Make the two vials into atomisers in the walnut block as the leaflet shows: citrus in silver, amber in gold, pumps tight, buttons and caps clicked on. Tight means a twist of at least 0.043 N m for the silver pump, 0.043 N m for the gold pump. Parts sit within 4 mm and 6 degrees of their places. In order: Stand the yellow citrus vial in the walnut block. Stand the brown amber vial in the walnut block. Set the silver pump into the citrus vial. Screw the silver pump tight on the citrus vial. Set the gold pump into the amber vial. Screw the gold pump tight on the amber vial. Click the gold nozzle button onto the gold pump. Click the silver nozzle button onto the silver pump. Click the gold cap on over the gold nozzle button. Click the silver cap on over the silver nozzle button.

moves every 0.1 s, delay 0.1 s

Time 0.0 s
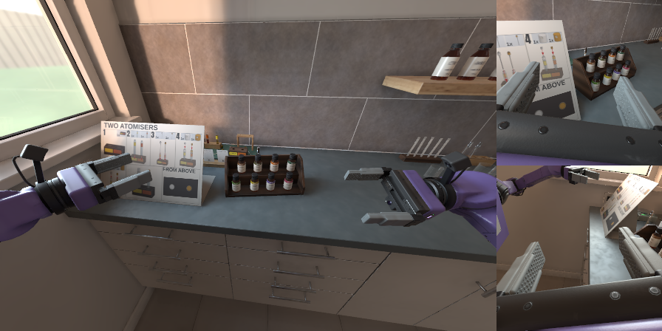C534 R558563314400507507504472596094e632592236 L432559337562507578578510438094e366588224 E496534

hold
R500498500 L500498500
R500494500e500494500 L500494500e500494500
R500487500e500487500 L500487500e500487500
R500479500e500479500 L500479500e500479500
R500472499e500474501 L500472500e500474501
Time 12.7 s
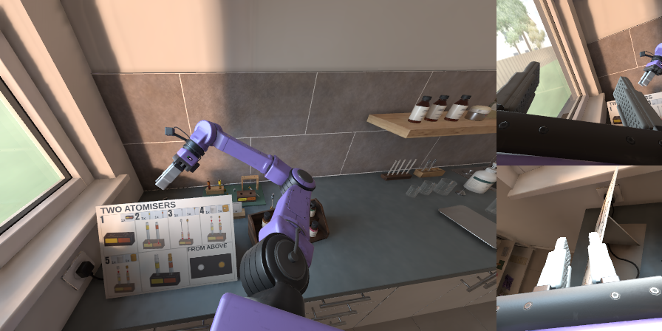C533 R435584353436559450467538587026e542587353 L418514215472478593579550536094e455576100 E425533

R532542574502542470500
R537542573503542473500
R541540572504542475500
R545538571506542478500
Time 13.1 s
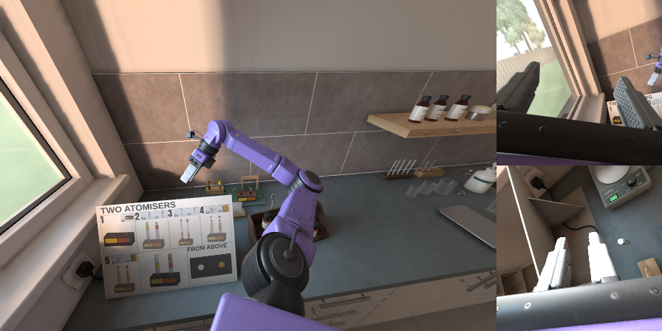C533 R447598377442579481523538590026e547586351 L418514215472478593579550536094e454576100 E425533

R549536570507542480500
R553534568509542482500
R555531566511542484500e516496490
R557528565513542486500e514495491
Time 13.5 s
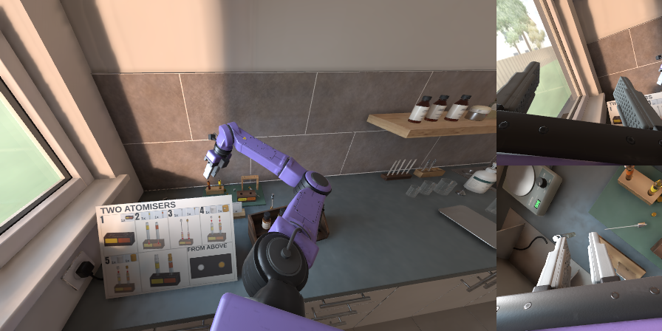C533 R463609400459590512569522569026e552586348 L418514215472478593579550536094e455576100 E425533

R557524562514541488500e512495492
R553520555514536491500e510498493
R547516546513531493500e507498495
R535512534511522495500
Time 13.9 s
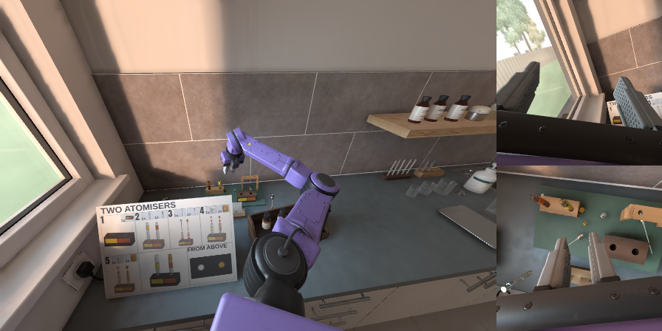C533 R481617418480590539593505536026e555585345 L418514215472478593579550536094e455577100 E425533

R524508523508515497500
R512504512
R505502504502503499500
hold
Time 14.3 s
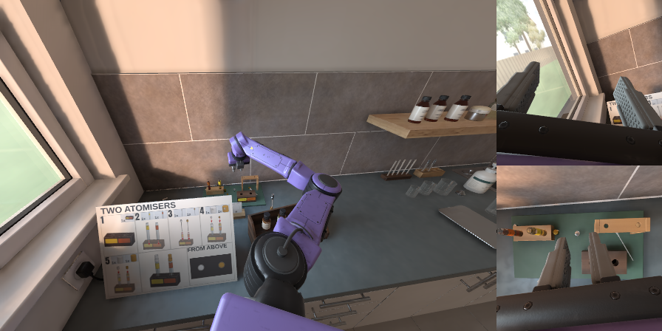C533 R487619424488588547597501523026e556585344 L418514215472478593579550536094e455577100 E425533

hold
hold
R492504500500501500500
R482510500
R465519499499503500500
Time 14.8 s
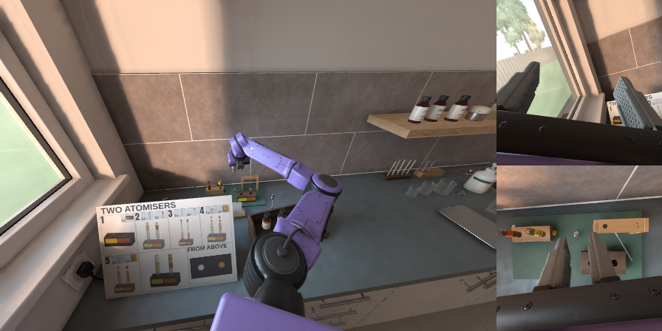C533 R487619424489587547597500523026e556585345 L418514215472478593579550536094e455577100 E425533

R452527498499504500500
R446530498499504499500
R449529498499504499500
R461522498
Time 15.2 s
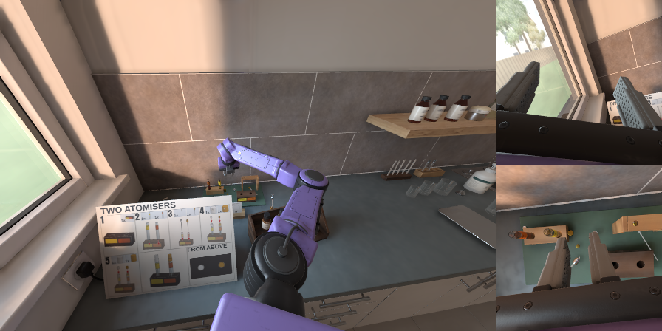C533 R472628424492588547598500518026e544584352 L418514215472478593579550536094e455577100 E425533

R474515498500502500500
R487508498
hold
hold
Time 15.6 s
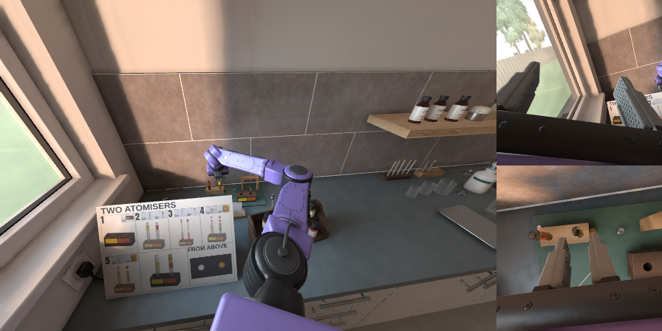C533 R463633424493588546599499516026e539584355 L418514215472478593579550536094e455577100 E425533

R499500500
hold
hold
R500505502
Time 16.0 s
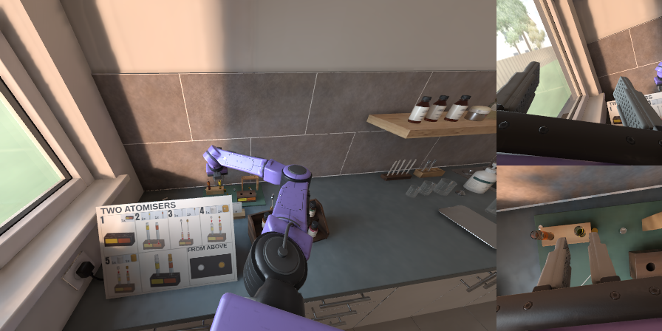C533 R463633424493588547599499516026e539584355 L418514215472478593579550536094e455577100 E425533

R500510506499500501500
R499518510
R498523513
R497526513
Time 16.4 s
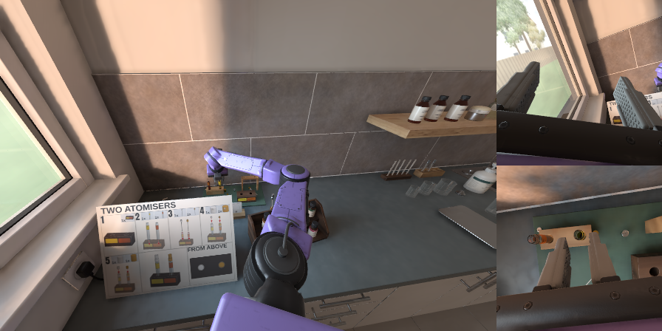C533 R462638426492589546599500516026e537584356 L418514215472478593579550536094e455577100 E425533

R497524512
R499518509
R499512506
hold
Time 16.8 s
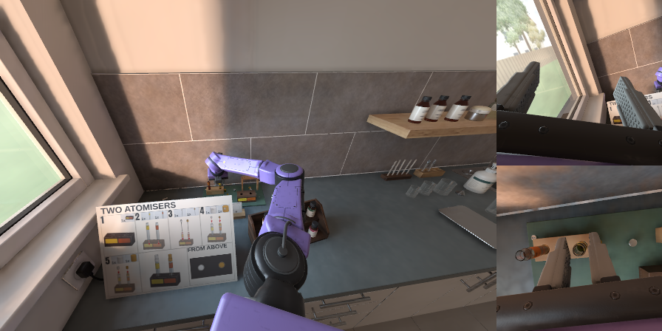C533 R462645430492589546599500516026e534583356 L418514215472478593579550536094e455577100 E425533

hold
R500500500
hold
R500500500500500500483
hold
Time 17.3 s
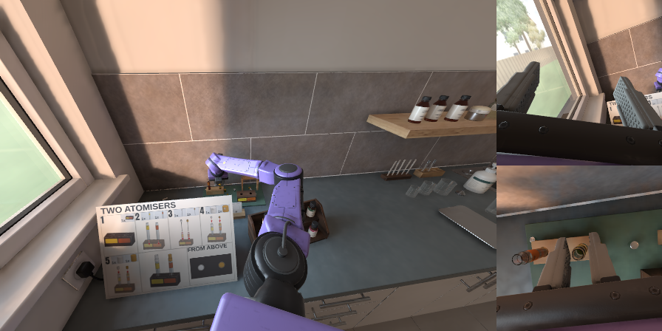C533 R462645430492589546599500516024e534583357 L418514215472478593579550536094e455577100 E425533

hold
hold
hold
R500500500500500500494
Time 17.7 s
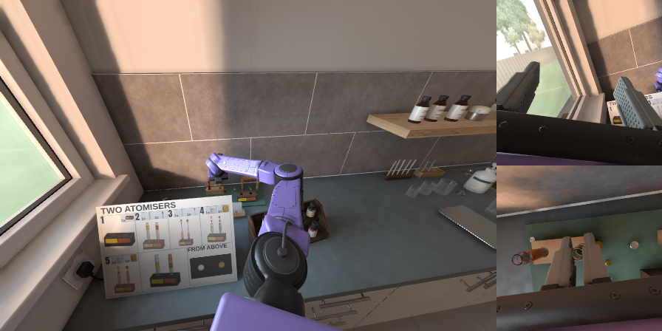C533 R462645430492589546599500516015e533583357 L418514215472478593579550536094e455577100 E425533

hold
hold
R500492500
R500481500
R500461500
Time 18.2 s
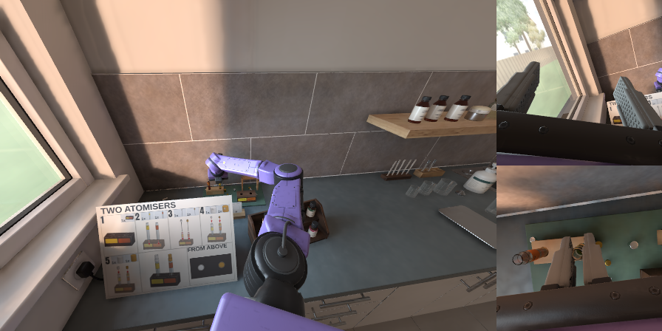C533 R462643430492589546599500516015e534583356 L418514215472478593579550536094e455577100 E425533

R504447498
R520448490
R539463481e538503485
R556488473500501499500e554508474
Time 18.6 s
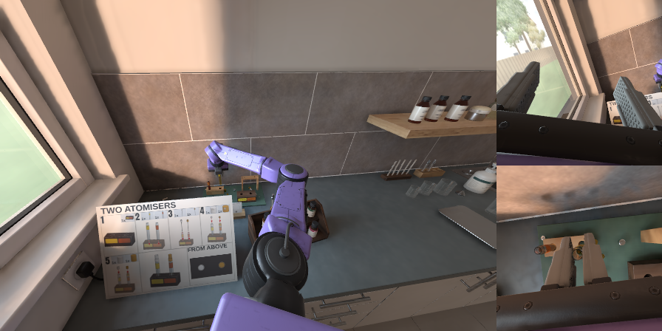C533 R465629428492589546599501516015e536583356 L418514215472478593579550536094e455577100 E425533

R564507470e557509468
R560517471e553511465
R551520475499501499500e544509467
R537516481
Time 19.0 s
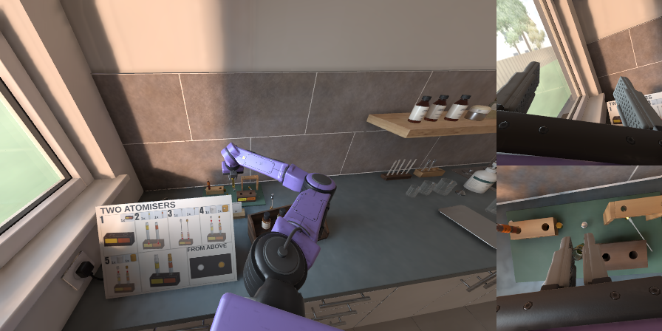C533 R485630418492588546599500516015e557587343 L418513215472478593579550536094e454576100 E425533

R525511488
R513506493
R506503497
R502501499
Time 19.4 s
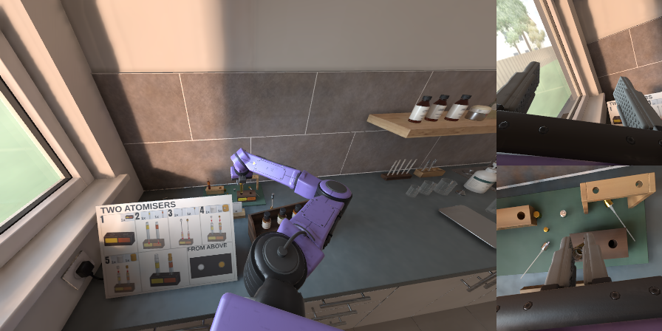C533 R492633415493589546599500515015e562588339 L418513215472478593579550536094e454576100 E425533

hold
hold
hold
R500500500
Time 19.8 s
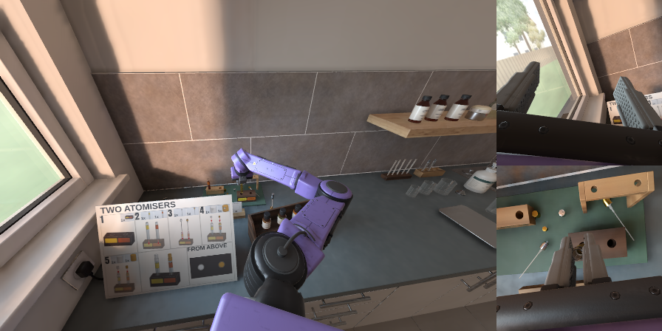C533 R492633415493589546599500515015e562588339 L418513215472478593579550536094e454576100 E425533

R500501500501500501500
R500503501
R501505501
R500507500
